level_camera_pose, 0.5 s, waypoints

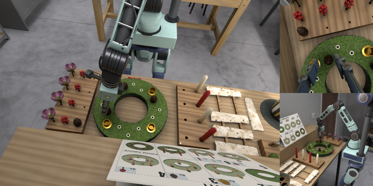R -106 626 344, -21 98 1, 6 1 100, 46. Base. Camera 716, 6 83 55, 100 -7 0
R474657336479598501506501600046 B500500500

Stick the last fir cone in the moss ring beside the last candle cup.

R451654326479598502510500600046
